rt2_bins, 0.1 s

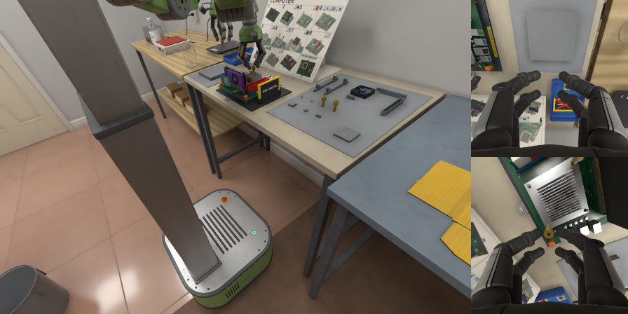R 458 190 872, -1 0 -100, -90 43 1, 21, tips 18 -18 147, 18 18 147, -18 17 146, -18 -17 146. L 460 398 952, 0 0 -100, 4 100 0, 28, tips 18 22 146, 18 -22 147, -18 -23 147, -18 22 146. Base. Camera -132 -549 1193, 37 65 -66, 80 -59 -13

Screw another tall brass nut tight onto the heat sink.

0 125 128 128 129 128 173 212 128 128 128 128 128 128 128 128 128 128 128 128 128 128 128 128 128 128 199 128 128 128 128 128 128 128 128 128 128 128 128 128 128 128
